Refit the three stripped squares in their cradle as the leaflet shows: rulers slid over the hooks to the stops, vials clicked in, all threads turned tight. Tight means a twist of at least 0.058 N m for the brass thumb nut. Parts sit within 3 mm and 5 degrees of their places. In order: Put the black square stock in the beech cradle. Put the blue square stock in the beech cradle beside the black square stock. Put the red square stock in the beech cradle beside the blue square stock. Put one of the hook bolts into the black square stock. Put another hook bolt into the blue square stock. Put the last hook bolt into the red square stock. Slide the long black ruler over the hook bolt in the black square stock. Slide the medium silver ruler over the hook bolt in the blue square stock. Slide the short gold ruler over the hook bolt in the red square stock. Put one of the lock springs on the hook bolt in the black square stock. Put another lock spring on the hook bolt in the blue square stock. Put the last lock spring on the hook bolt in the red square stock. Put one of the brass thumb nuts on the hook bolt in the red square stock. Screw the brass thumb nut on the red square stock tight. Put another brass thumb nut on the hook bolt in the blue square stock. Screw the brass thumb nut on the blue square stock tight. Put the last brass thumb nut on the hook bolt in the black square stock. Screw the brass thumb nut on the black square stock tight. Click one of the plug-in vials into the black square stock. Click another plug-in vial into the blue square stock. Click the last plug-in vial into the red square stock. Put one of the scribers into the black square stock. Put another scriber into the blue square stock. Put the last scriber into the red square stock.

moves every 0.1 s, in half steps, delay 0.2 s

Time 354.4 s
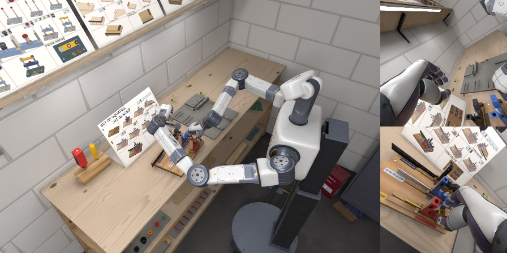C544 R505787521501600499423501564006t515531624i516561625m506544570r490540561l479539555e566721573 L471744527510582557485558420018t515469624i521436625m504437625r488436622l473434610e510737421

R500498498502570498500t501500500i500499500m500500501r500500501l500499501
R500500500502510498500t501498500i500502500m500500502
R498496500500442500500t501496500i500503500e522476535
R502500502500394500500t500496500i500503500r500500501
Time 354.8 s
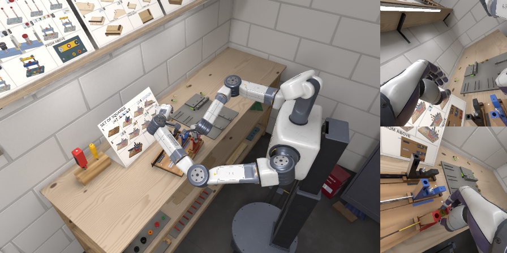C544 R506787521500600500476500597008t515530624i515562626m506544569r490540560l478539555e559721563 L471744527510582557485558420018t515469624i521436625m504437625r488436622l473434610e510738421

R504498503500374500500t500498500i500504500m500500501r500500502l500500501e561464585
R502500500500368500500m500500502l500500502
R500500500500368500500i499502500m500499503r500500502e576478582
R500502500500374500500m500500502r500500502l501500502e570482568
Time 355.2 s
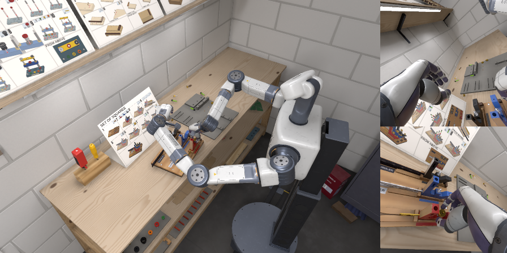C544 R506786521500600500421500561013t515527624i516566625m506544570r491540562l478539556e569715577 L471744527510582557485558420018t515469624i521436625m504437625r488436622l473434610e510737421

R500498500498388502500m500500502r500500502
R500496500498402502500l500500502e539462530
R500500502498422502500t500504501i500495500r500500502
R498498502498454502500l500500501
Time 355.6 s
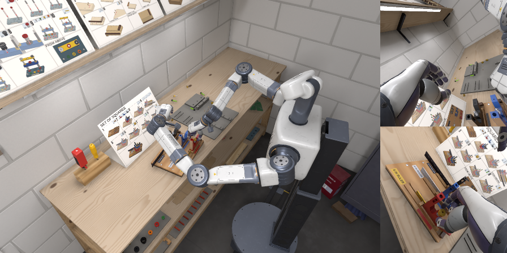C544 R506786521501600501401501486014t515527624i515567626m506544573r491540565l479539558e580711587 L471744527510582557485558420018t515469624i521436625m504437625r488436622l473434610e510738421

R498500500498494500500t500504500
R500502500500544500500t500504499i501495499r500501499e501550506
R500500500500578500500t500508498i501491498m500500497r500500497l500500498
R500500500500604502500i501492498l501500497
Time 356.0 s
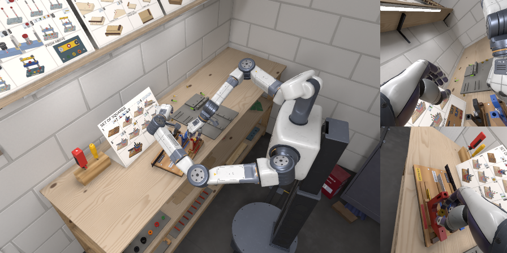C544 R505786521500600500407501464008t515530625i515563626m506544574r491540566l479539559e581711587 L471744527510582557485558420018t515469624i521436625m504437625r488436622l473434610e510738421

R498498500500620500500t501507498m500500497r500500497
R498500498502630500500t501506498i501494498m500500497r500500497l501501497
R498500498502630500500t501504499i501496499m500500497e422516416
R500500498502630500500i500497499m500500497r499501498l500501498e424514406
